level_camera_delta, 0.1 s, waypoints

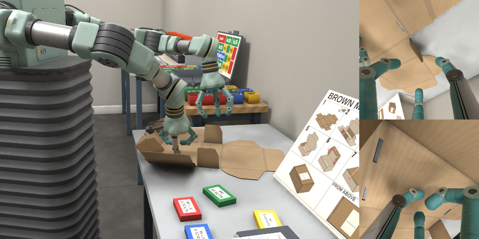R 3 466 1156, 8 97 24, 14 -25 96, 12, tips 0 4 143, 17 10 108, -16 10 108. L 143 358 1274, 18 97 -13, 18 10 98, 77, tips 0 45 156, 41 -24 144, -40 -23 144. Base. Camera 478, 1 29 96, 100 -2 0

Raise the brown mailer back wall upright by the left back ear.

R498517495499500501522t500462514i500500500m500500500 L502501500499500500565t500536491i530483502m470483503 B500500500
